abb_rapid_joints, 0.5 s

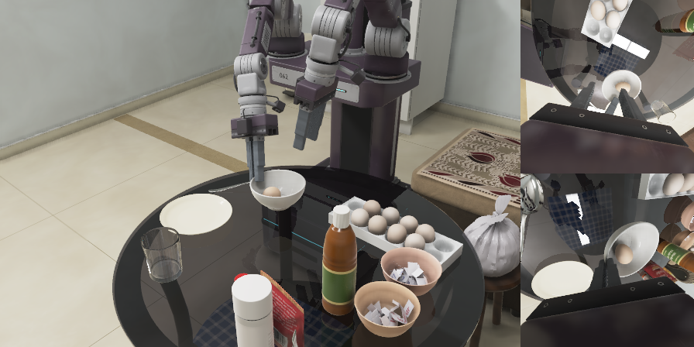R joints -31 61 60 13 29 18, 582 162 634, 36 35 -87, -12 94 33, 5. L joints 15 35 80 12 61 -100, 509 254 733, 10 -17 -98, 98 19 7, 54. Torso joints 389. Camera 1323 901 1239, -62 -61 -49, -68 73 -5
T_ROB_R: MoveAbsJ [-31.2,61.1,60.4,13.2,29.5,17.9], vmax, fine, tool0;
T_ROB_R: g_MoveTo 5.1;
T_ROB_L: MoveAbsJ [14.5,35.4,80.2,12.2,61.5,-99.8], vmax, fine, tool0;
T_ROB_L: g_MoveTo 54.3;
Set_torso [388.9];

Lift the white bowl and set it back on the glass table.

T_ROB_R: MoveAbsJ [-31.1,62.4,61.1,14.7,27.5,16.4], vmax, fine, tool0;
T_ROB_R: g_MoveTo 0.0;
T_ROB_L: MoveAbsJ [14.5,35.4,80.1,12.1,61.6,-99.7], vmax, fine, tool0;
